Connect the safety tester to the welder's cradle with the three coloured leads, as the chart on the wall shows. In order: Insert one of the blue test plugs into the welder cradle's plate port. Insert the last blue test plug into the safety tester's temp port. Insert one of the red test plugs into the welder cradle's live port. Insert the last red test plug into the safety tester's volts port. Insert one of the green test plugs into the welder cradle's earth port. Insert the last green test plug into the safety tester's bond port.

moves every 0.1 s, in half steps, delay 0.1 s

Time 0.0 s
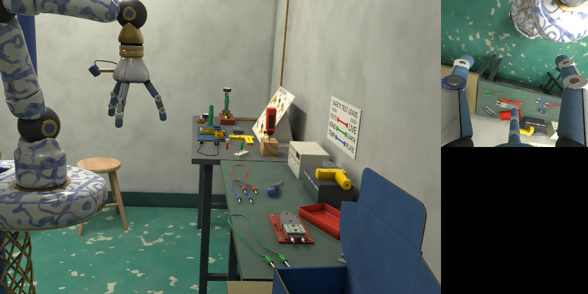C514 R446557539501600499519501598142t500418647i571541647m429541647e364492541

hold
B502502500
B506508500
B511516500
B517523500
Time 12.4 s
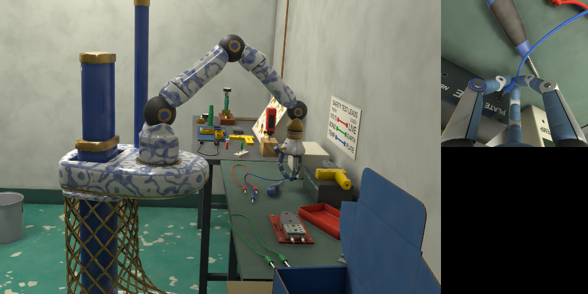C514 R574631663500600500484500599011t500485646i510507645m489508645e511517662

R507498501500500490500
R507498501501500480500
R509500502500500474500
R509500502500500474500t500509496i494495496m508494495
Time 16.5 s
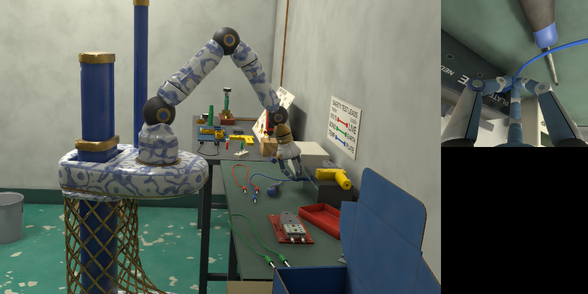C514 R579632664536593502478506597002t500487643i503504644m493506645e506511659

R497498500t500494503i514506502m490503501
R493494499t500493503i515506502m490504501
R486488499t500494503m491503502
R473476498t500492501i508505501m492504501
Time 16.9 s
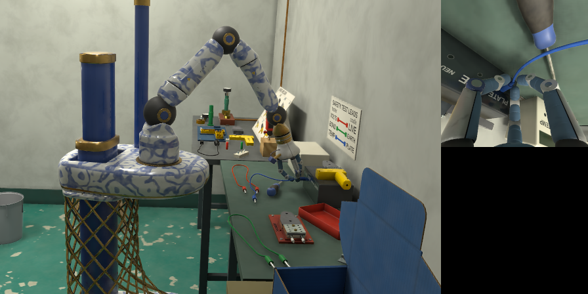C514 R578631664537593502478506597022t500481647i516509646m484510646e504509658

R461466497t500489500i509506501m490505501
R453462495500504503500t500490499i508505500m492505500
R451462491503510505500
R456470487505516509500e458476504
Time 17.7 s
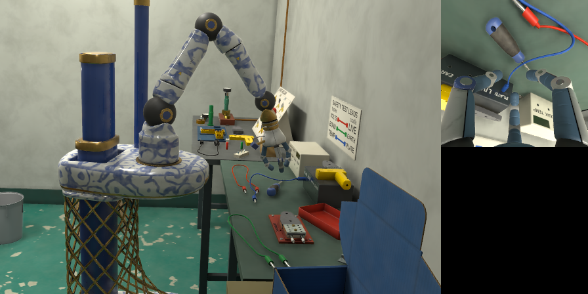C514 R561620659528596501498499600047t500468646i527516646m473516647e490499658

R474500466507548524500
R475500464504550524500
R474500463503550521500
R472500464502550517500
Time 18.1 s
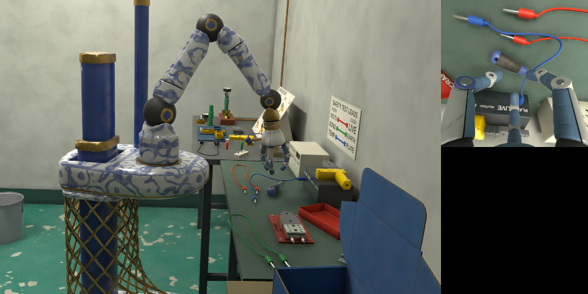C514 R555620651511599500536496593047t500468646i527516646m473516647e491500659

R472498464500552513500
R471500466501550508500e498500509
R471500466500550503500
R471500463499550502500
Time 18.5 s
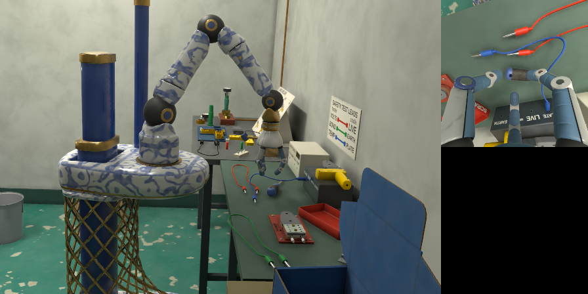C514 R548620643501600500569499572047t500468646i527516646m473516647e492501660

R471502463499550502500
R473510467499548502500
R476520470499544502500
R479534475500536500500
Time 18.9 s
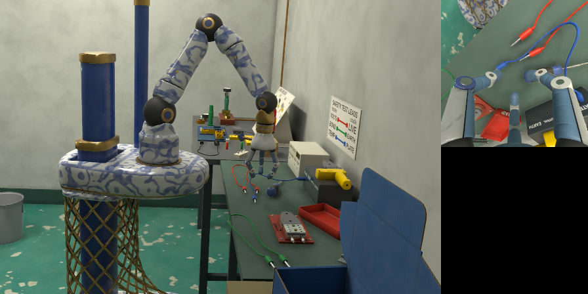C514 R541622634500600499593500537047t500468646i527516646m473516647e491500659

R484542479500526500500
R490540487500516500500
R495532493500508500500
R497522497
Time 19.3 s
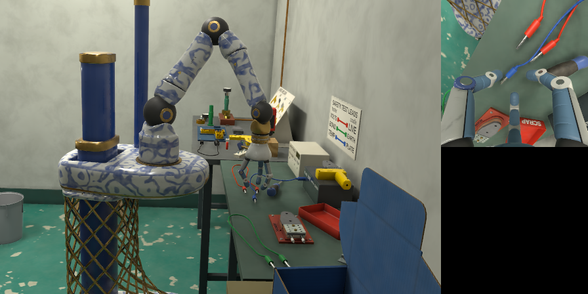C514 R538630630500600499598500520047t500468646i527516646m473516647e496503659

R499514502
hold
hold
hold
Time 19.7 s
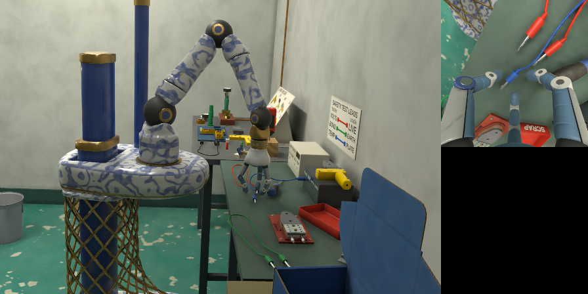C514 R538633630500600499598500519047t500468646i527516646m473516647e499505658

R502504501500506500500t500505500i496498500m505497500
R502510501500512500500
R503518503500516500500i496498500
R505524504500518500500t500504500i496498500m505497500e520518511
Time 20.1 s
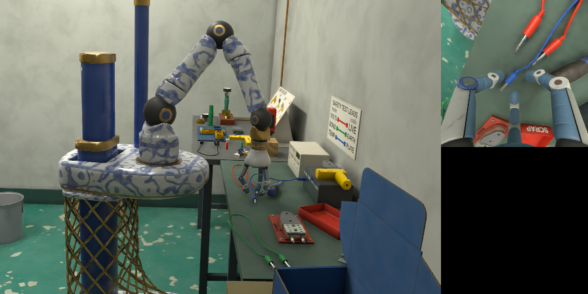C514 R538636630500600499599500511038t500473646i524514646m477513647e501506659

R503522503500514500500t500504500i496498500m505497500e518518507
R500518500t500504500i496498500m505497500e514512501
R500512500501502498500t500504500i496497500m505497500
R500508500t500504500i496497500m505497500
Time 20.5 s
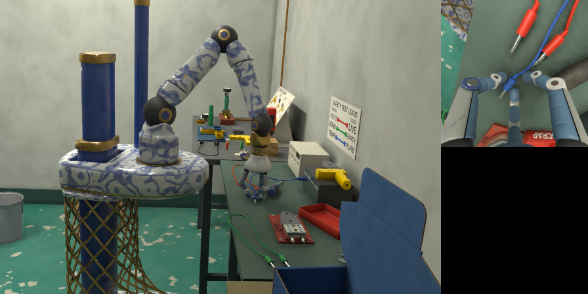C514 R539640631500600499600500505029t500477646i520512646m482511647e504509660

Rt500504500i496497500m505497500
Rt500504500i496498500
Rt500504500i496498500m505497500
Rt500499500i496498500m501500500
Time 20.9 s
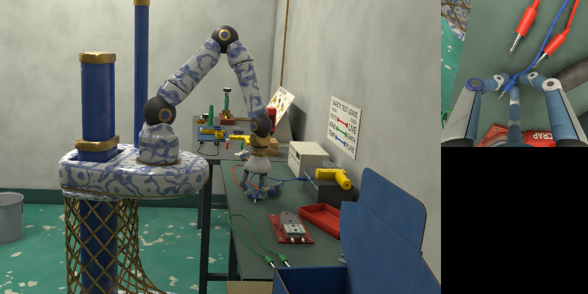C514 R539640631501600499600499504019t500482647i515509647m486508647e504509660

Rt500499500i496497500
Ri496497500
Ri496497500
Ri495497500
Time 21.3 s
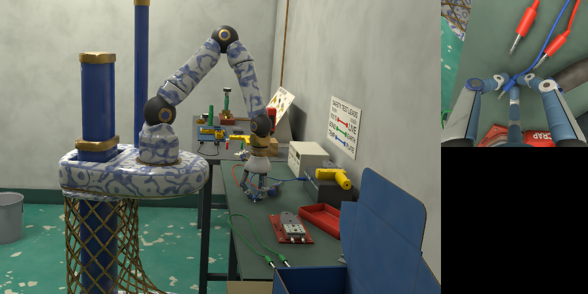C514 R539640631501600499600499505016t500481647i511506647m486508647e504509660

Rt500502499i498499499m502499499
Rt500506498i494496496m507496497
Rt500509497i491494494m511494495
Rt500509497i490494494m510494495
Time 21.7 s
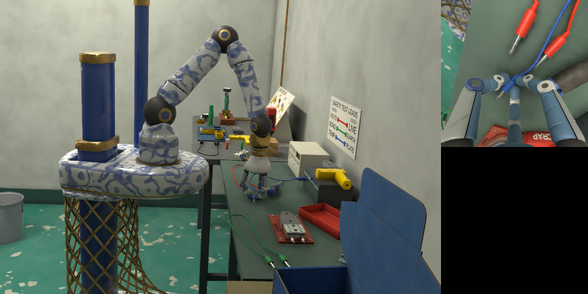C514 R539640631500600500600500505011t500482646i508505646m489507645e504509659

R500500500t500509496
hold
Rt500507497i493494495m507495496
Rt500506498i494495497m505496497
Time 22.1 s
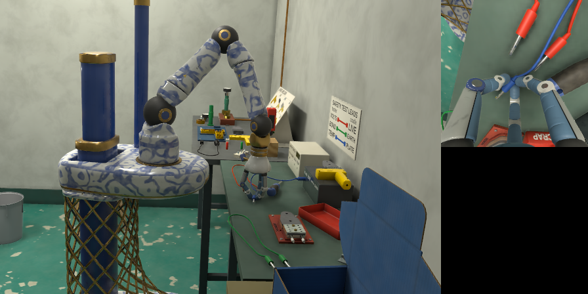C514 R539640631500600500600500505010t500483646i507506646m490506645e504509660

hold
R500498500t500507497i493495495m507496496
R500492500t500508497i491494495m508495496
R500482500t500509496
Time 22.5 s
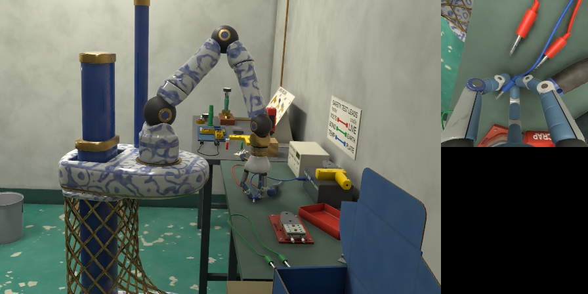C514 R539639631500600500600500505010t500483646i507506646m490507645e504509660

R502466501500498500500
R502450504500494500500i491493494
R504436511500486500500t500509496m509494495
R506426521500476500500t500510496i489492493m511493494
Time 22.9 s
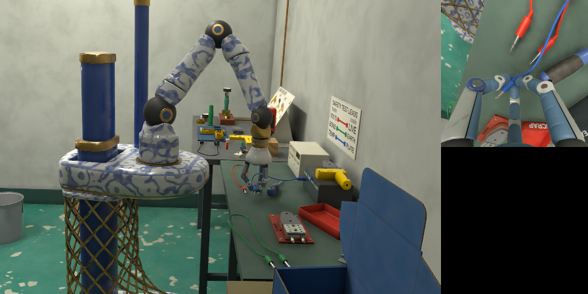C514 R539629632501600500599499510010t500483646i507506646m490506646e495503660

R514428537500466503500t500512495i488491492m512492493e446474510
R519438552500458503500t500512494i487491491m513492492e457482511
R525454567500452500500e470488511
R529468575500448500500
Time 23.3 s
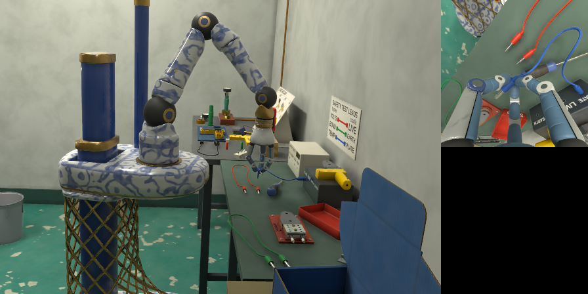C514 R542616641500600500594500535009t500483646i506506646m490506645e487499662

R530480579500446500500
R529490581502448501500t500509497i492493495m508495496
R528496583502448501500
R529500581501448498500t500510496i490492494m510494495
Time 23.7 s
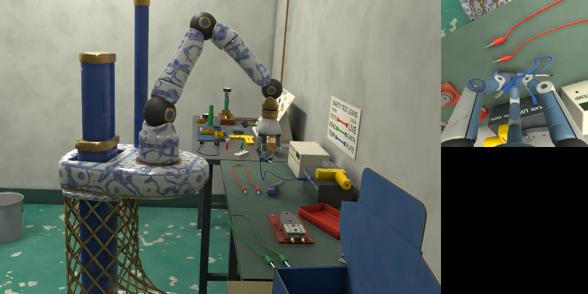C514 R550612661499600499568501573009t500483647i507506646m490506646e486500666

R529504581503448500500t500509496i491493494m509494495
R529510581503448500500t500511495i489492493m511493494e521526531
R530518579503448500500t500512494i488491492m512492493
R529526578501448498500t500513494i487490491m513492492
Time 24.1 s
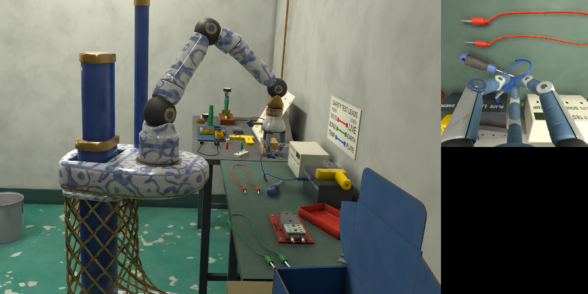C514 R557614680499600499533501594009t500483647i506506646m491506646e491505673

R528536570501450498500
R528546564503452500500
R529550550503456500500i487490491
R529548534503462500500
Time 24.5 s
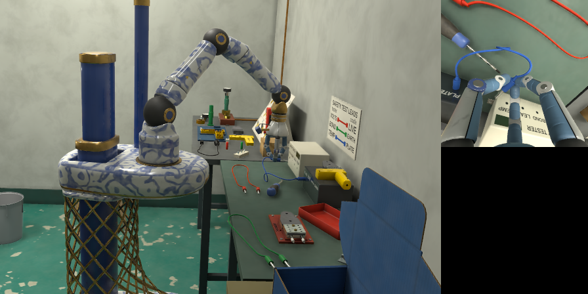C514 R562622693499600499500501600008t500483647i506506646m491506646e497512677

R528540520501474498500
R524532509501484498500
R517520504501492498500t500511495i489492493m511493493
R512512502t500509496i491493494m509494495
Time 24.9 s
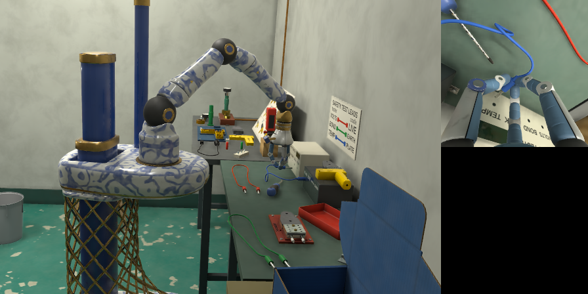C514 R568631697499600499482500598008t500483647i506506646m491506646e505521680

R506504499501500498500
hold
hold
R498500499
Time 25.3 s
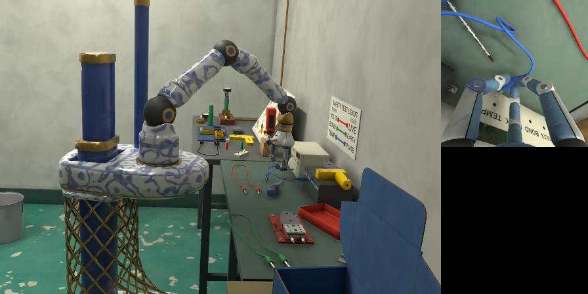C514 R569632697500600500481500598009t500483647i506506646m490506646e505522680

R500500500500498500500
R503498503500494500500
R505498504500492500500
R506498505501490498500
R509496505501490498500
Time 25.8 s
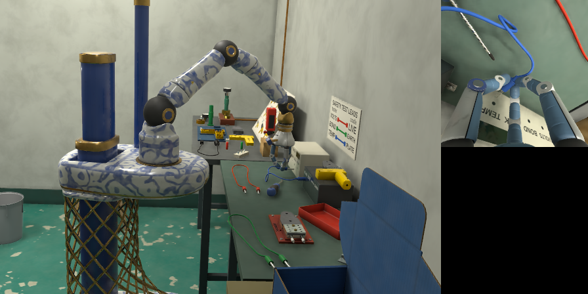C514 R570632698500600500477500597009t500483647i506506646m490506646e506522679

R510496503e501506508
R510500500e501508508
R512500502e504508501
R510498500
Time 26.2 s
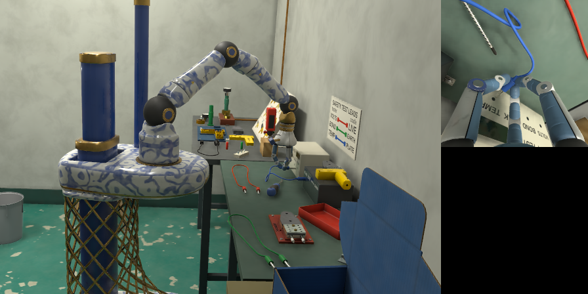C514 R572631699500600500473500596009t500483647i506506646m490506646e506523680

R510498500500500497500
R510500500499500492500
R510500500500500487500
R510500500501500483500
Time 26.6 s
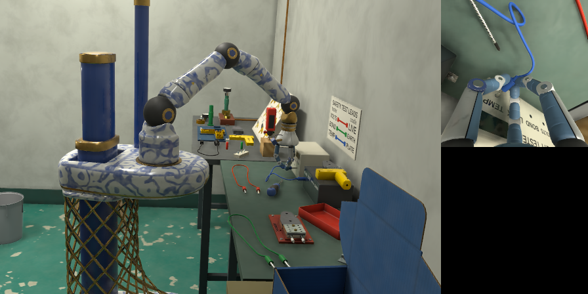C514 R574631699504600500474501596009t500483647i506506646m490506646e506523681

R510500500501500483500
R510498500500500484500
R510500500500500487500t500511495i490492493m511493493
Rt500512494i488491492m512493492
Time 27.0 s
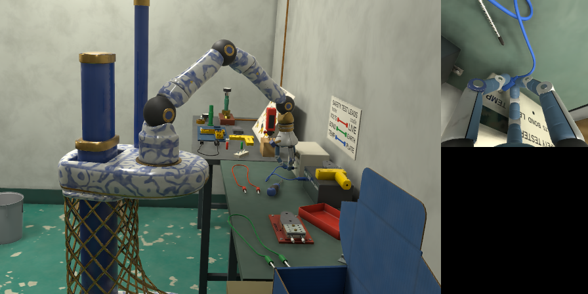C514 R577631699516599500474504596009t500483647i506506646m490506646e503521682

R506498499501500496500t500513494i487490491m513492492
hold
Rm513492492
R503498500
